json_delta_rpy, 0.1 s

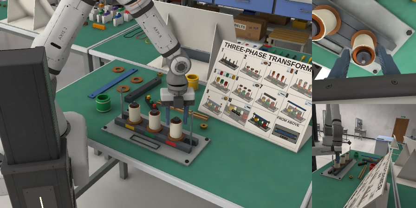R 56 -441 900, 0 0 -100, -12 -99 0, 49. Base. Camera -971 -178 1620, 84 -16 -52, -18 -98 0

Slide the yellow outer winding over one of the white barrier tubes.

{"arm": {"position": {"x": 5.0, "y": -2.5, "z": 14.0}, "rotation": {"roll": -0.1, "pitch": 0.0, "yaw": -0.5}, "grip": 0.70}}
